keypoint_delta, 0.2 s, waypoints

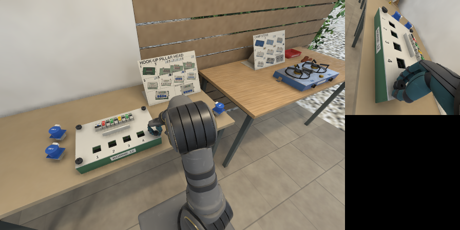R -87 586 464, 0 100 2, -94 -1 34, 19, tips 12 22 104, 19 53 105, 4 54 105. Base. Camera 665, 0 70 71, 100 0 0

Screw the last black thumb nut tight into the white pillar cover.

R500501500485500501518500500t501516496i499491497m500494498 B500500500
